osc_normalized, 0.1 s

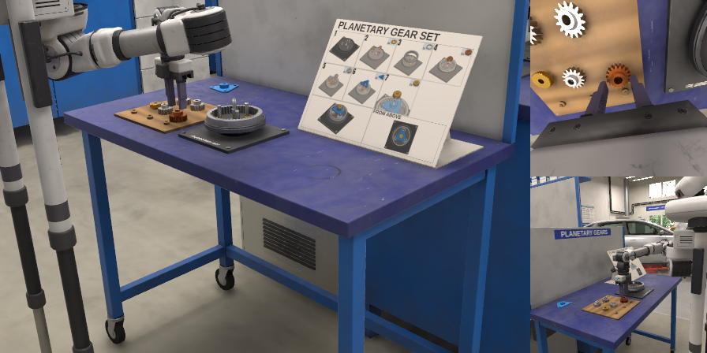R 549 55 57, 1 -1 -100, 10 -99 1, 40. Base. Camera -322 -1540 549, 54 75 -37, 80 -60 -4

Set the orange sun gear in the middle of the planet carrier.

[-0.002, 0.001, -0.029, 0.000, 0.000, 0.000, 0.28, 0.000, 0.000, 0.000]
